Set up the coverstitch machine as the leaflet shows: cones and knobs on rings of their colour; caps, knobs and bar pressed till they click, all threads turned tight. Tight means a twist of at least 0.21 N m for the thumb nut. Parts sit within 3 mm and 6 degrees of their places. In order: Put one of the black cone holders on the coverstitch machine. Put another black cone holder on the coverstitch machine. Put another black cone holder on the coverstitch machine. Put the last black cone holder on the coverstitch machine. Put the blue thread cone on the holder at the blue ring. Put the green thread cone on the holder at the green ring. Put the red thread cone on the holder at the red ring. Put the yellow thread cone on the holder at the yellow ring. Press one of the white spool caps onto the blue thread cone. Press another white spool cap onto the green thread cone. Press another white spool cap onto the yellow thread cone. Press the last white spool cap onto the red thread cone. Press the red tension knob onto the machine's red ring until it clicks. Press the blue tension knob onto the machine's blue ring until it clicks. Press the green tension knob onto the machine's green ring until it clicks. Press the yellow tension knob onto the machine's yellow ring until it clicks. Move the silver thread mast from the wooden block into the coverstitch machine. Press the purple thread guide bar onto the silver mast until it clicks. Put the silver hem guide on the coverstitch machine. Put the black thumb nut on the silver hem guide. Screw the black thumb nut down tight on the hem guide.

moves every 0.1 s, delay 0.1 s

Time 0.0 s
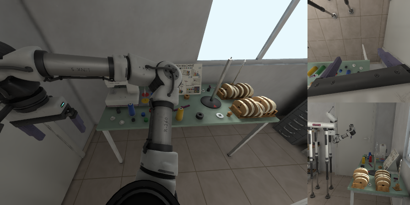C540 R426573298500600500403500477110e509539325 E487540

hold
R500498500
R500492500e500492500
R500485500e500484500
R500479500e500479500
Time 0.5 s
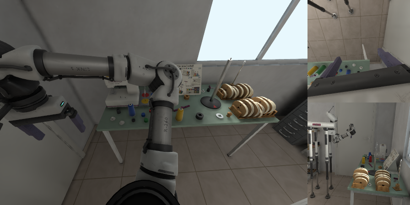C540 R426573298500600500403500477110e509539325 E487540

R500474500e500477499
R500474500e499477499
R500478500e500479500
R500480500e500480500
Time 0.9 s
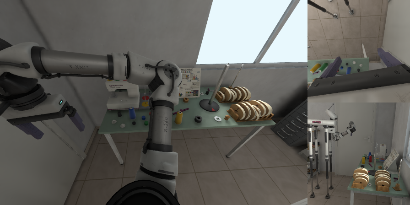C540 R426571298500600501403500477110e508538325 E487540

R500482500e500481500
R500481500e500481500
R500481500e500481500
R500481500e500481500
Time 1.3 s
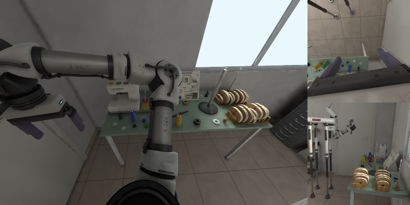C540 R426571298500600500403500477110e508538325 E487540

R500482500e500481500
R500484500e500482501
R500490500e501486502
hold
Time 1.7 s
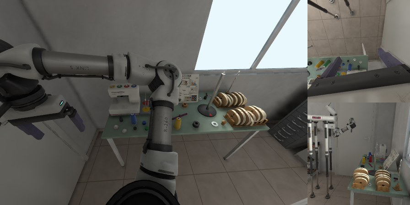C540 R426573298500600500403500477110e508539325 E487540

hold
hold
hold
hold
R498510494500498500500
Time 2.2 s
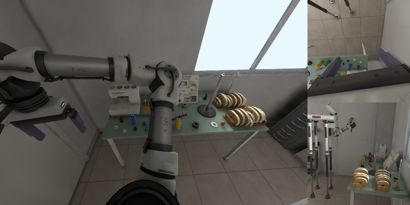C540 R426573298500600500403500477110e509539325 E487540

R495522487500496500500
R492532482499494500500
R491538479499494500500
R490541477499494500500
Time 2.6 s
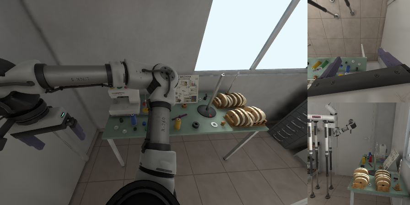C540 R423584292500600500404500470110e504543328 E487540

R490542476499495500460
R490542476499495500460
R491541476499496500460
R491539477499497500460
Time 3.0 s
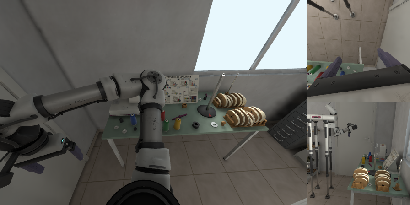C540 R419603282501600499407500463093e494549330 E487540

R492536479499498500460
R494528484499498500500
R496518489
R498509494
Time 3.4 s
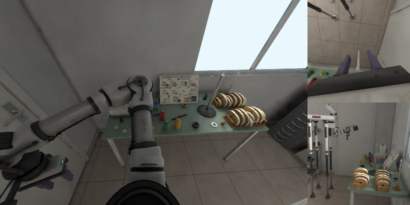C540 R416617274502600498408501460046e485553331 E487540

hold
hold
hold
B502500499
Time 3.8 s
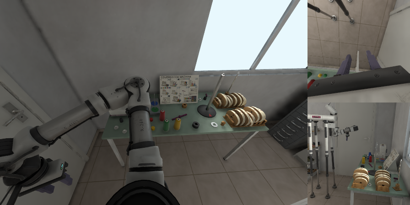C540 R415618273501600498408500460046e484553331 E487540

B508502495
B517504489
B526505484
B534506479
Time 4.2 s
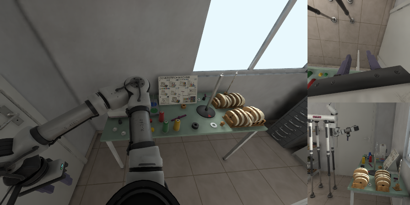C540 R415618273501600498408500460046e484553331 E487540

B542508474
B549509470
B555509466
B559510463
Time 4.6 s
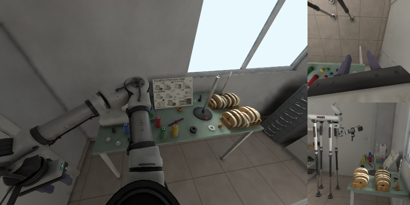C540 R415618273501600498408500460046e485553331 E487540

B563511461
B566511459
B568511458
B568512457
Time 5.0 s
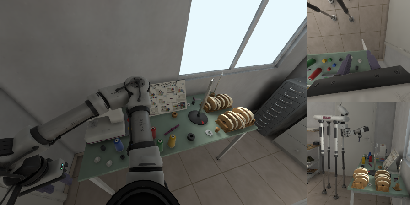C540 R415618273501600498408500460046e485553331 E487540

R500500500 B568512458
B566511459
B562510461
B558510464
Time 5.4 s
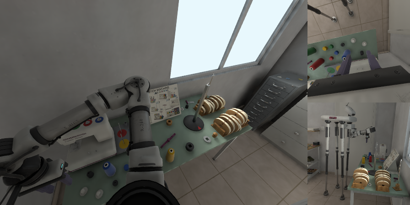C540 R415619273501600498408500460046e485553331 E487540

B553509467
B547508471
B540507475
B532506480
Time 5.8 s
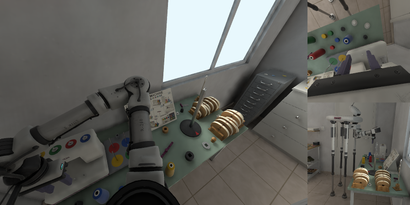C540 R415618273501600498408500460046e484553328 E487540

B523505485
B515503490
hold
hold
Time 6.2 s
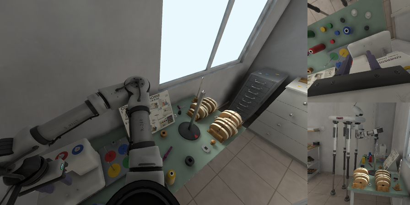C540 R415618273501600498408500460046e485553331 E487540

hold
hold
hold
hold
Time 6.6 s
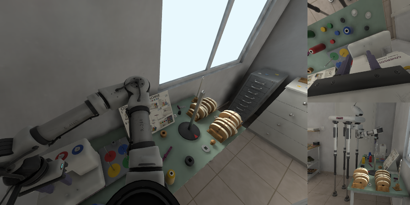C540 R415618273501600498408500460046e484553331 E487540

hold
R498511494500499500500
R495524489500497500500
R493535483499496500500
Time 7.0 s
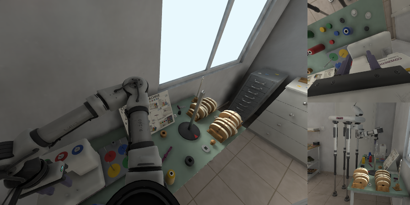C540 R414624271501600498409500458046e481555331 E487540

R491543479499496500500
R491547477499497500500
R491548477499497500500
R491548478499496500500
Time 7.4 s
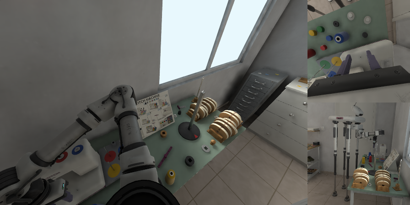C540 R410644261502600497411500454046e467565330 E487540

R491548479499496500500
R492546480499496500500
R493542482500497500500
R495531487
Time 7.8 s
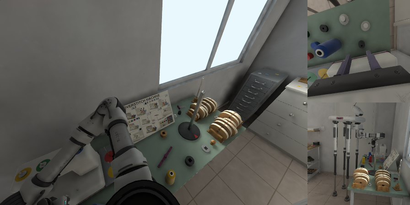C540 R407664253503600496414501449046e454577325 E487540

R497519493500499501500
R499509498
R500504499
hold
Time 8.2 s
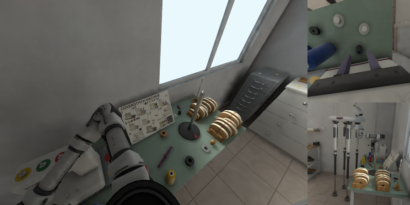C540 R406670251502600496415500448046e451581324 E487540

hold
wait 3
R499508501499500499500
R498517503
R498522502
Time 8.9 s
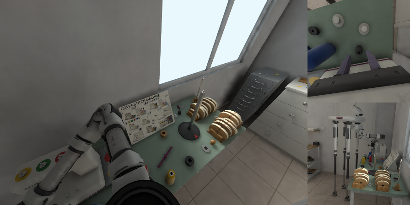C540 R405672251503600495415500448046e451583324 E487540

R499523501
R500519500
R500513500
hold
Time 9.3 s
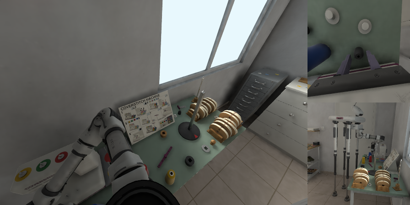C540 R405681252503600495415500448046e450588323 E487540

R500501500
R500500500500500500475
hold
hold
hold
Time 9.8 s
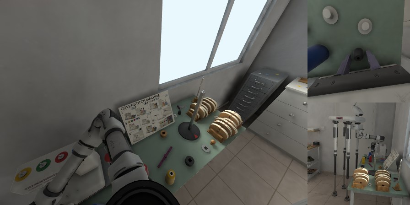C540 R405682252503600495415500448042e450588323 E487540

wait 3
R500500500500500500491
hold
hold
R500488500
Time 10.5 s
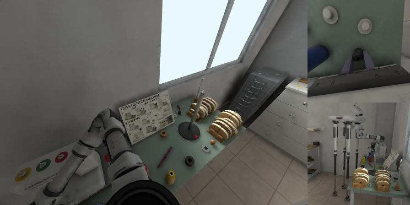C540 R405682252503600495415500448029e450588323 E487540

R500477501
R502475503500501500500
R505478506500503500500
R510474515500504500500
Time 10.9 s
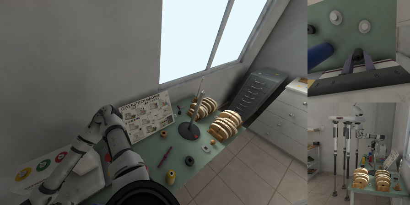C540 R406672253503600495414500450029e453582325 E487540

R515469524500505500500
R520465529500507500500e544477518
R522464533500507500500
R523466536500509499500
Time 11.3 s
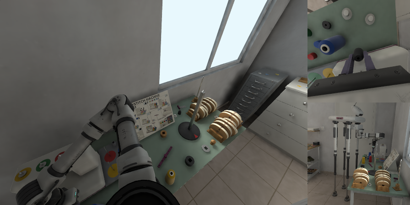C540 R414657265502600495409499458029e471571332 E487540

R524468537500510499500
R525471539501509500500
R526475541501508500500
R527480543500508499500
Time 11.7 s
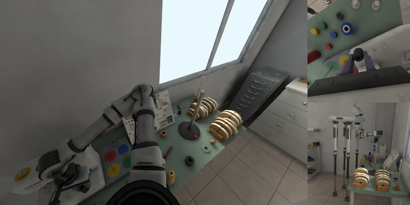C540 R425644282501600495404500471029e497561334 E487540

R527484543500508500500
R525488541500508500500
R522492536501507499500
R515498526501505499500
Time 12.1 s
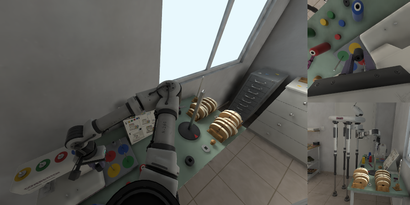C540 R437638300501600495402500482029e519557330 E487540

R509503515
R504503507500501500500
hold
hold
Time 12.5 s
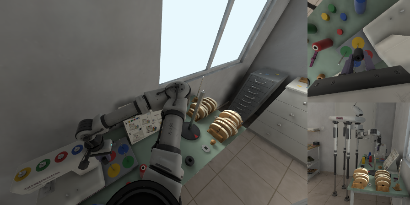C540 R439639304501600495401500484029e523558329 E487540

R500500500
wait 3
R502504501
R504508501499500500504
R503509501
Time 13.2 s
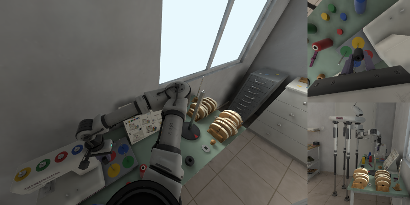C540 R440640304501600495401500484029e524559329 E487540

R501508501
R500510500
R500514499500500500507
R500519500
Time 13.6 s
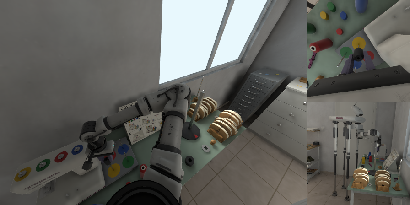C540 R441644304501600494401500484030e523561330 E487540

R500523500499500500500
R500524500495500499500
R499523500490500499500
R499522499487500498500
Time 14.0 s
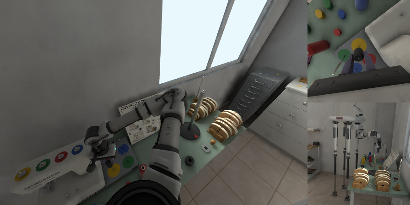C540 R441654304502599489401500484030e522569331 E487540

R500523499486500498500
R500524499486500498500
R500524500488500498500
R499524500493500499500
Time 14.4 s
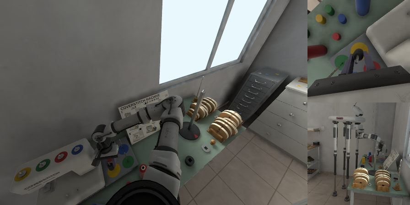C540 R441665304505595468401500484030e521580332 E487540

R499523500
R499518500
R499511500
R500505500500500500500
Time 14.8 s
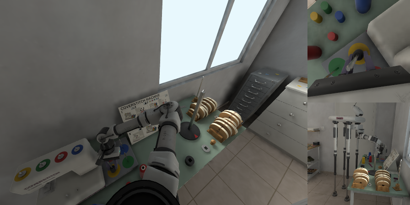C540 R441673304506593465401500484030e520586332 E487540

hold
hold
R499501500500500500514
hold
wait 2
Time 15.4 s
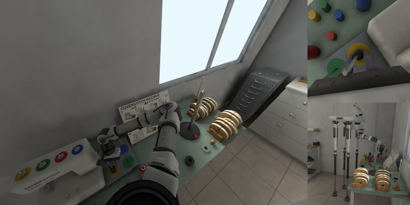C540 R441674304506593464401501484029e520586333 E487540

hold
hold
hold
hold
R501486500
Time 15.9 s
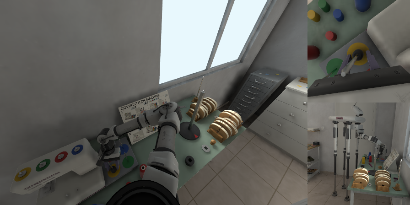C540 R440674304506593464401500484043e520586332 E487540

R501471500
R500458501500501500500
R498450502500501500500
R497446504501501500500
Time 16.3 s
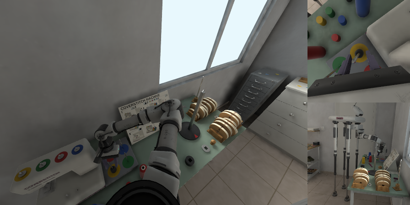C540 R440660305505593465401500485043e523576332 E487540

R495446505501502500500
R492447507501502500500
R488448510502502500500
R482452512503502500500
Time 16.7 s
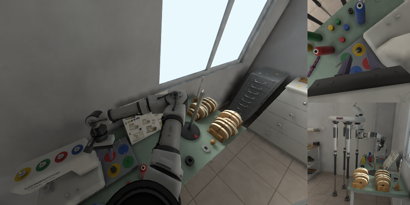C540 R437637307504594467401500488043e523564330 E487540

R475457514503503500503
R468465515503503500500
R462473515504503500500
R455481513505502500500
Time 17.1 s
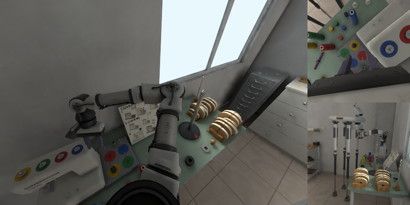C540 R426619313503596471400500492047e512556331 E487540

R450487512505502500500
R447494510506502501500e449492501
R445500509506501501500e448495498
R445508507506500501500
